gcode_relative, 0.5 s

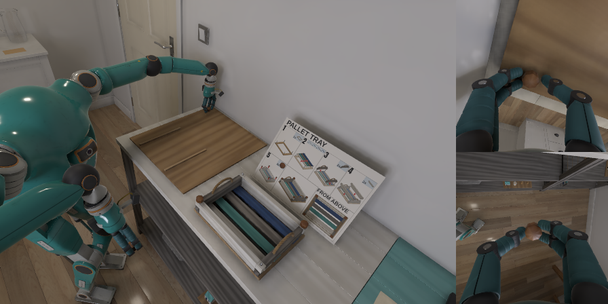R 410 -310 1000, 36 -8 -93, 65 -69 31, 17, tips 0 -17 145, 12 17 146, -12 17 146. L 511 639 846, -1 0 -100, -37 -93 0, 30, tips 0 24 145, 12 -23 147, -12 -23 147. Base. Camera 624 -679 1683, 2 75 -66, 99 6 10

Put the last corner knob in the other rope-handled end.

T1 G91 G1 X0.0 Y0.0 Z0.0 A0.0 B0.0 C0.0 S2.1
T2 G91 G1 X0.0 Y0.0 Z0.0 A0.0 B0.0 C0.0 S5.6
T2 M100 (thumb) 0.0 -4.2 0.0
T2 M100 (index) 0.0 6.9 0.0
T2 M100 (middle) 0.0 6.7 0.1
